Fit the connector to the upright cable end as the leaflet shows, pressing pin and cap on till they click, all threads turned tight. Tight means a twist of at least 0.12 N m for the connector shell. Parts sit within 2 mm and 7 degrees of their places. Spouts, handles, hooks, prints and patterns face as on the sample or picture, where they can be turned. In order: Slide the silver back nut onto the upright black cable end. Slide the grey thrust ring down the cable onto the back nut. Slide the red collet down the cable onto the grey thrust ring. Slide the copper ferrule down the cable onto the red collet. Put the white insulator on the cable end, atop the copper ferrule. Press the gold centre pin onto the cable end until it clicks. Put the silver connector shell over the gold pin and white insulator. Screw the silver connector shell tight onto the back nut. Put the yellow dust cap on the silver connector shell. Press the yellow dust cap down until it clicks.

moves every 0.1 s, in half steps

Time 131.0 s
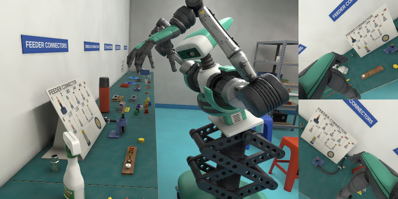C513 R491515510499600499400499492096t515488623i521606624m504606625r487607622l472604602e523491595 L508511421500600501600500507096t515512623i521394624m504394625r487393622l472396602e580522388

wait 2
Li501500500r500511501l500502501
Li502500500m501500500r500542494l502524507
Lm502500500r502564467l506554496
Li502500500r503552448l507562468
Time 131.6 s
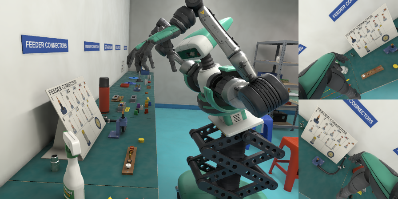C513 R491515510499600499400499492096t515488623i521606624m504606625r487607622l472604602e523491595 L508511421500600501600500507096t515512623i523395624m505394625r488435615l474421609e580522388

Lr502525453l504539454
Lr501504475l501512464
Ll500500483
Li500502501r500500497l501500495
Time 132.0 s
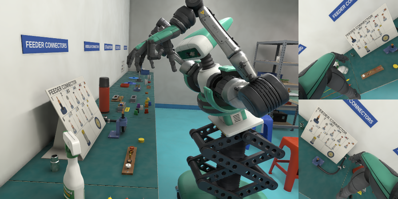C513 R491515510499600499400499492096t515488623i521606624m504606625r487607622l472604602e523491595 L508511421500600501600500507096t515512623i524395624m506394625r490460568l478461563e580522388

R501500506 L498502506t500494501i500509501m500506500l501500497
R502500514 L491508516t500489501i500514501m500512500
R502498527 L480518533t500488501i500512500m500512500
R501498538 L468530553t500487500i500510499m500512500
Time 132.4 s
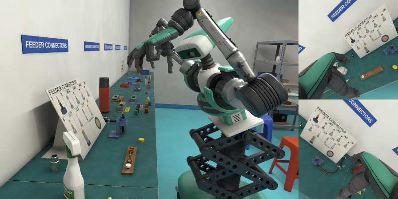C513 R491515512499600499400499492096t515488623i521606624m504606625r487607622l472604602e523492598 L507512423500600501600500507085t515504624i524406626m506402625r490460566l479461560e579521388

R501500548 L459540572t500487500i500511500m500512500
R502500554 L452546581t500487500i500511500m500512500
R502500554 L449548584t500494500i500506500m500510500
R502500554 L450548587499502502500t500496500i500503500m500505500
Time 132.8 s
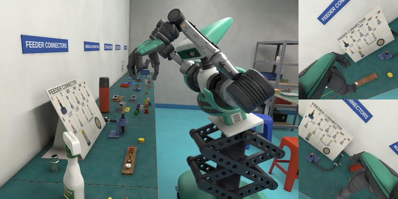C513 R492515523499600499400499492096t515488623i521606624m504606625r487607622l472604602e526495607 L497522440500600501600500506055t515488624i524420625m506418625r490460566l479461560e570519390

R502498554 L450548587t500501500m501500500e443482520
R502498554 L450550587t500491499i500505499m500503499r500499499l500500498
R503498552 L449548584t500498500i500501500m500501500r500499500l500500499
R503500552 L448548586t500493500i500503500m500505500r500500499
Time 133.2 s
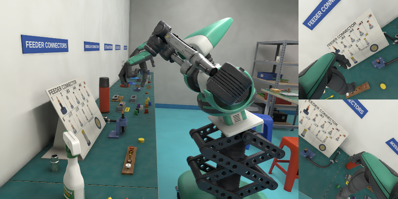C513 R492515534499600499400499492096t515488623i521606624m504606625r487607622l472604602e530499615 L487532458500600500600500505046t515483624i524423625m506421625r490460566l479461559e557516395

R502500554e530516540 L450550587499502502500t500502501i500498501m500500501r500500501
R502500554 L450550587t500502500
R502498554 L451548586i500498500m500498500e432494551
R503500552 L449548584e435492557
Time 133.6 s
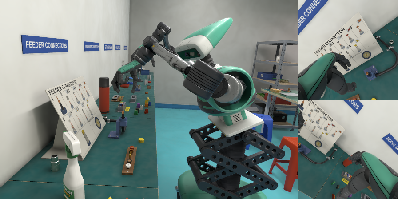C513 R492515544499600499400499492096t515488623i521606624m504606625r487607622l472604602e537503624 L478541474500600500600500504048t515485624i524422626m506422626r490460566l478461559e541515405

R503500552 L449548584500502503500
R502500554 L451550586
R501498553 L448550586
R502498554 L448548586500502500500
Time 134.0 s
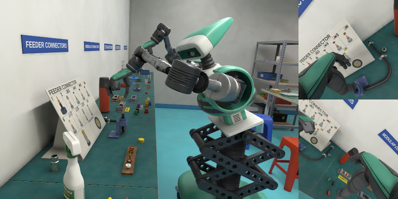C513 R493515556499600499400499492096t515488623i521606624m504606625r487607622l472604602e543508630 L466553494500600500600500503050t515486624i524421625m506421625r490460566l478461559e528515419

R503500552 L449548584e451512576
R503500552 L451546586e456508582
R503500552 L449548584500500503500
R502498554 L449548584500502503500
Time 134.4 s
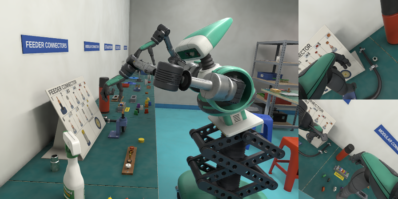C513 R493515567499600499400499492096t515488623i521606624m504606625r487607622l472604602e549513635 L456563512501600500600499502050t515486624i524421625m506421625r490460566l478461559e518518436

R502500554 L453550580
R503500552 L455552574
R502498551 L462558561
R501498548 L471564546e493528557
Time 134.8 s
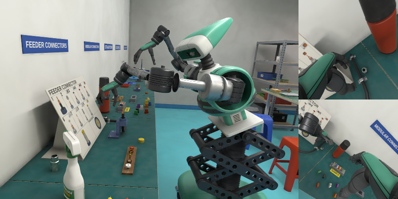C513 R493515577499600499400499492096t515488623i521606624m504606625r487607622l472604602e555518639 L447573526501600500600499502050t515486624i524421625m506421625r490460566l478461559e514525454

R502498541 L482556527e496522535
R503500530 L491540508
R502500517 L497524500
hold
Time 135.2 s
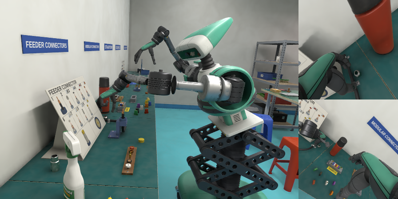C513 R494515585499600499400499493096t515488623i521606624m504606625r487607622l472604602e559520641 L445584531501600500600499502050t515486624i524421625m506421625r490460566l478461559e513529459

hold
hold
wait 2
L500498497
hold
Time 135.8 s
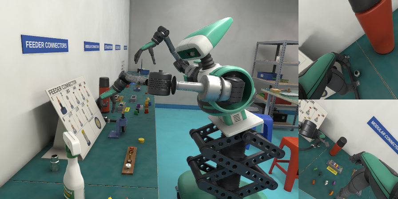C513 R494515585499600500400499493096t515488623i521606624m504606625r487607622l472604602e559520641 L444584531500600500600500502050t515486624i524421625m506421625r490460566l478461559e513529458

hold
hold
L498510506t500496500i500503500m500503500
L496524509t500494500i500505500m500505500
L493540512499502502500i500505500m500505500
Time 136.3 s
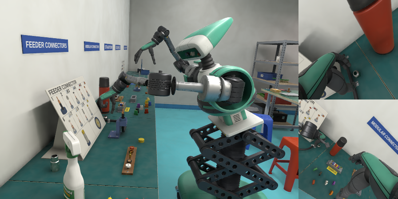C513 R494515585499600500400499493096t515488623i521606624m504606625r487607622l472604602e559520641 L444586532500600500600500502045t515483624i524423625m506423625r490460566l478461559e513530460

L493544512t500496500i500505500m500505500
L496536509t500496500i500505500m500505500
L499522504i500505500m500505500
L502510501t500496500i500505500m500505500
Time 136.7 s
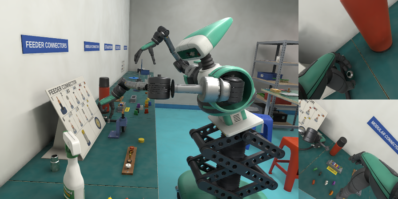C513 R493515585499600500400499493096t515488623i521606624m504606625r487607622l472604602e559520641 L443594533500600500600500501034t515478624i524430625m506429625r490460566l478461559e513534462

Lt500496500i500505500m500505500
Lt500496500i500505500m500505500
Lt500496500i500505500m500505500
Lt500496500i500505500m500505500
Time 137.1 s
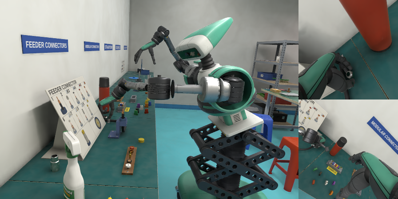C513 R494515585499600500400499493096t515488623i521606624m504606625r487607622l472604602e559520641 L443594533500600500600500501023t515474624i524436625m506435625r490460566l478461559e513534462

Lt500496500i500505500m500505500
Lt500496500i500505500m500505500
Lt500501500i500506500m500500499
Lt500496499i500502499m500503499
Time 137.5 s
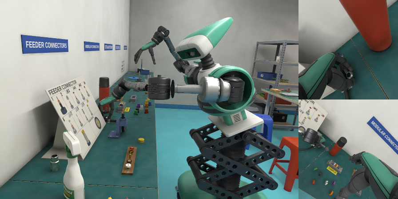C513 R494515585499600500400499493096t515488623i521606624m504606625r487607622l472604602e559520641 L443594533500600500600500501018t515473625i524440626m506438626r490460566l478461559e513534462

Lt501488497i499503498m500505497r500500498l501500499
L500498500t501482495i498505497m500508497r500500497l501500497
L500486500t501486496i499504498m500506497
L501472498i499505499m500507498r500500497
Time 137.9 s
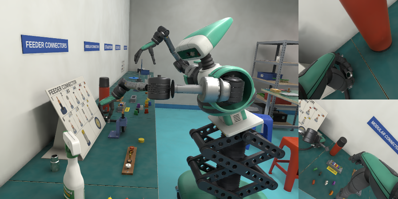C513 R493515585499600500400499493096t515488623i521606624m504606625r487607622l472604602e559520641 L443594533500600500600500501016t516471624i524441625m506439625r490460564l479461557e513534462

L507454488500504500500r500500497l501500498e500472480
L515442476500510500500i499506498m499508497l501499498e501464458
L526436459501518498500t500487496m499509496r500500497l500500498e504464431
L535440444500524497500t500485496i499508498m499510496r500500497l500500498e511470411
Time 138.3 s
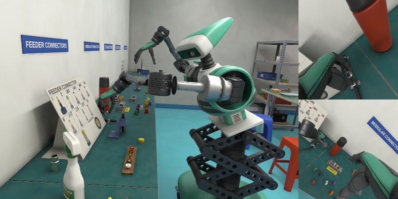C513 R494515585499600500400499493096t515488623i521606624m504606625r487607622l472604602e559520641 L446583529500600500600500494016t516471624i524441625m506439626r490460561l479460555e513528454

R500498500 L541440428500528497500t500483495i499507498m500510496l500500498e521474396
L547440420500530497500r500499497l500499498e531476391
L551442418500530497500e540482393
L552442417500532497500e547482400
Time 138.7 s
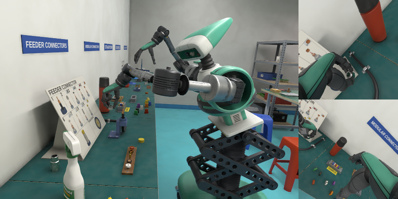C513 R493515585499600500400499493096t515488623i521606624m504606625r487607622l472604602e559520641 L455571514500600500597500474015t516470624i524442625m506439626r490459558l479460552e519523432

L552444417500532497500r500499499l500499499
L551446416500532497500
L549452417500530497500
L548462419500528497500r499499499l500499499
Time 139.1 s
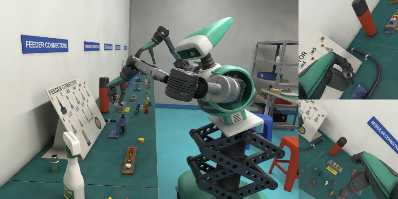C513 R493515585499600500400499493096t515488623i521606624m504606625r487607622l472604602e559520641 L465560497499600500589500454015t516470624i524442625m506439626r490458557l478459551e531521414

L546478425500522497500
L541494431500518497500e559508444
L531504448e548504459
L521506466
